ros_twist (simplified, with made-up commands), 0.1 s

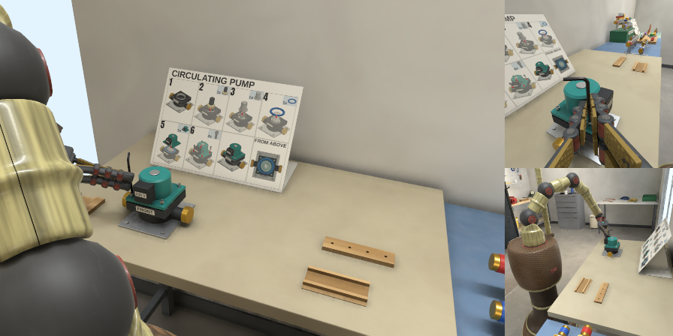R 420 429 123, 68 -64 -35, -68 -73 0, 5. Base. Camera -78 -266 618, 72 49 -49, 58 -81 4

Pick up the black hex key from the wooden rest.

twist: {linear: {x: 0.000, y: 0.000, z: 0.000}, angular: {x: 0.00, y: 0.00, z: 0.00}}
gripper: {position: 0.020}
cmd_vel: {linear: {x: 0.000, y: 0.000}, angular: {z: 0.00}}
